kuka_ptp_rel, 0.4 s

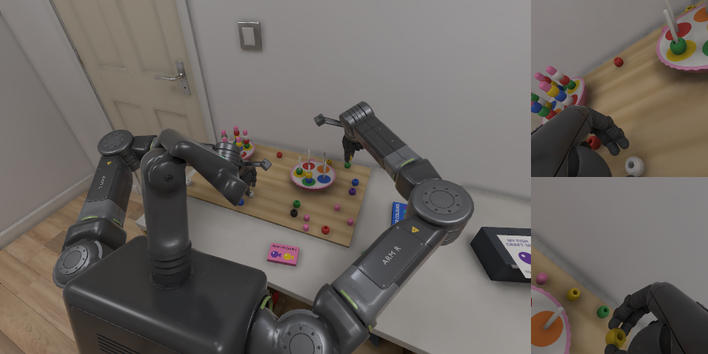R joints 129 37 -99 74 79 -69 43, 724 -226 870, 1 0 -100, 100 -5 1, 15, tips 16 33 123, 24 63 125, 6 64 125, -10 40 60, -21 40 54. L joints 125 29 -93 114 66 -90 93, 550 67 811, 0 0 -100, -99 -15 0, 30, tips 15 -24 125, 24 -69 126, 7 -70 125, -10 -40 66, -22 -40 59. Torso joints 84. Base. Camera -40 -248 1403, 71 30 -64, 34 -94 -7

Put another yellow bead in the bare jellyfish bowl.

R: PTP_REL {A1 5.93, A2 -3.55, A3 -0.88, A4 9.95, A5 -1.60, A6 -10.99, A7 21.34}
R: GRIP(0.7)
R: SET_thumb({thumb_x -1.1, thumb_y -5.0, thumb_z 2.6})
R: SET_index({index_x 0.4, index_y 2.6, index_z 1.5})
R: SET_middle({middle_x 0.2, middle_y 2.9, middle_z 1.6})
R: SET_ring({ring_x 0.2, ring_y 1.0, ring_z -2.6})
R: SET_little({little_x -0.7, little_y 1.0, little_z -2.4})
L: PTP_REL {A1 -0.12, A2 -0.04, A3 -0.09, A4 -0.10, A5 -0.08, A6 0.09, A7 -0.02}
L: GRIP(30.1)
